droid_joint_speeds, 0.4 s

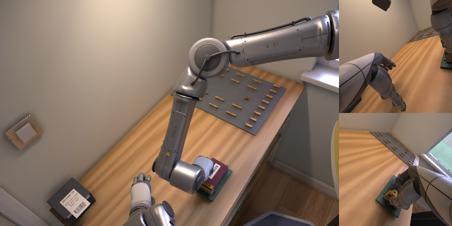R joints 86 5 -121 71 -79 80 2, 460 -21 77, 0 -1 -100, -19 -98 1, 22, tips 15 32 134, 26 70 135, 7 70 135, -11 43 71. L joints 29 37 -51 93 71 -31 -21, 611 87 66, 5 -33 -94, -53 79 -31, 104, tips 9 10 133, 25 -112 135, 6 -113 135, -11 -113 131. Torso joints 906. Base. Camera 342 416 956, 28 -60 -75, -94 -33 -9

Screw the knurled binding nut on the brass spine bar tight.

[0.00, 0.01, 0.01, 0.01, 0.00, -0.01, 0.02, 0.88, -0.001, 0.008, 0.002, 0.000, -0.015, 0.000, 0.000, -0.015, 0.000, 0.000, 0.000, 0.000, 0.00, 0.00, 0.00, 0.00, 0.00, 0.00, 0.00, 0.00, 0.000, 0.000, 0.000, 0.000, 0.000, 0.000, 0.000, 0.000, 0.000, 0.000, 0.000, 0.000, 0.000, 0.000, 0.000, 0.000]
